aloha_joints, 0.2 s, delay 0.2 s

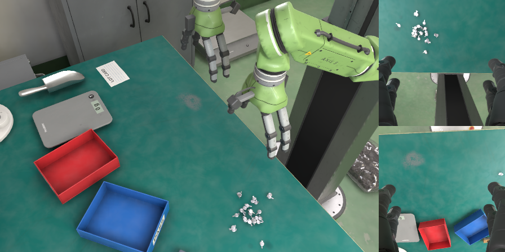R joints -13 -53 95 76 106 164 29, 366 -130 279, 0 0 -100, 0 100 0, 126, tips 18 -74 147, 18 74 147, -18 74 147, -18 -74 147. L joints -17 -46 87 75 111 158 -142, 373 107 251, 0 0 -100, 0 -100 0, 126, tips 18 74 147, 18 -74 147, -18 -74 147, -18 74 147. Torso joints 783. Camera 751 452 834, -33 -56 -76, -86 50 0
[-0.301, -0.803, 1.523, 1.313, 1.939, 2.761, -2.472, 1.00, 0.018, 0.074, 0.147, 0.018, -0.074, 0.147, -0.018, -0.074, 0.147, -0.018, 0.074, 0.147, -0.232, -0.922, 1.662, 1.324, 1.846, 2.861, 0.507, 1.00, 0.018, -0.074, 0.147, 0.018, 0.074, 0.147, -0.018, 0.074, 0.147, -0.018, -0.074, 0.147, 0.783]

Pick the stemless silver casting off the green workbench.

[-0.300, -0.770, 1.469, 1.330, 1.944, 2.756, -2.415, 0.94, 0.018, 0.065, 0.147, 0.018, -0.065, 0.147, -0.018, -0.065, 0.147, -0.018, 0.065, 0.147, -0.231, -0.890, 1.660, 1.294, 1.847, 2.861, 0.506, 0.93, 0.018, -0.065, 0.147, 0.018, 0.065, 0.147, -0.018, 0.065, 0.147, -0.018, -0.065, 0.147, 0.783]
